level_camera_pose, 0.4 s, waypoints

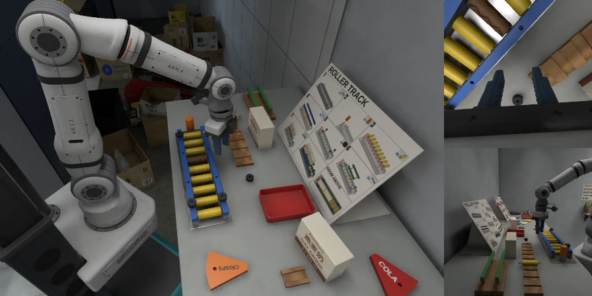R -6 589 623, 1 100 0, 48 0 88, 38. Base. Camera 683, -1 69 72, 100 1 0
R499647406501600500548500588038 B500500500

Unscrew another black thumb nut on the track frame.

R479643419501600501590499543038
